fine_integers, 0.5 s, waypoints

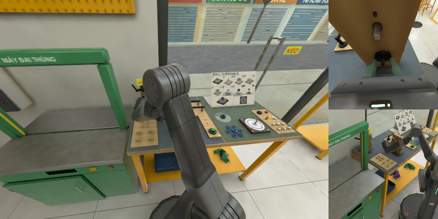R 295 426 90, 66 -48 -58, -60 -80 -2, 38. Base. Head 47 38. Camera -111 66 589, 54 58 -61, 73 -68 0
29522,42602,9034,24399,-8213,12641,3808,0,0,0,8224,6588

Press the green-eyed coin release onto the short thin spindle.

25973,42987,12276,25111,-8803,11939,3808,-7,7,2,8217,6587
